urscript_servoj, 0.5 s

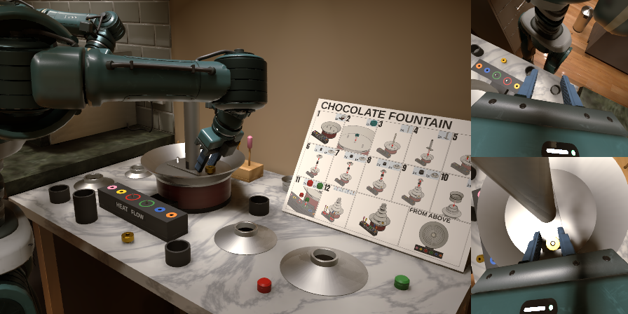R joints 87 22 -106 80 -62 51 -56, 490 14 106, -10 52 -84, 98 19 0, 32. L joints 114 67 -109 124 -36 91 -95, 240 196 288, -61 -36 -71, -51 86 0, 46. Torso joints 501. Base. Camera -63 -882 487, 55 77 -32, 81 -58 1
servoj([1.5108, 0.3863, -1.8516, 1.3917, -1.0830, 0.8903, -0.9831]) # right
rq_move(180) # right
servoj([1.9840, 1.1627, -1.9039, 2.1648, -0.6268, 1.5864, -1.6542]) # left
rq_move(149) # left
set_torso([0.501])
set_base([0.000, 0.000, 0.0000])

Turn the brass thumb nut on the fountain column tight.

servoj([1.4937, 0.3981, -1.8278, 1.3403, -1.0690, 0.9280, -1.0397]) # right
servoj([1.9825, 1.1631, -1.9046, 2.1628, -0.6272, 1.5874, -1.6566]) # left
